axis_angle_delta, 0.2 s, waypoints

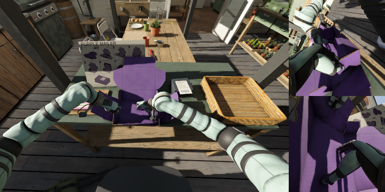R 464 3 13, 3 2 -100, 60 80 3, 81, tips 13 -10 103, 18 88 104, 3 91 105. L 424 153 73, 14 0 -99, 1 100 0, 0, tips 15 -32 104, 18 -41 105, 3 -42 105. Base. Head 0 45. Camera 124 -1 579, 63 0 -77, 0 -100 0

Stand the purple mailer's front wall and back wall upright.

right position: 0.1 0.0 -1.4; rotation: -0.56 0.81 0.18 2.0; thumb: 0.2 0.4 0.1; index: 0.0 0.0 0.0; middle: 0.3 0.3 0.0
left position: 3.0 -0.1 -2.6; rotation: -0.03 1.00 0.05 1.9; thumb: 0.3 -2.8 -1.5; index: -0.2 1.4 -0.7; middle: 0.2 1.5 -1.0
base: 0.0 0.0 0.0
head: 0.1 0.0
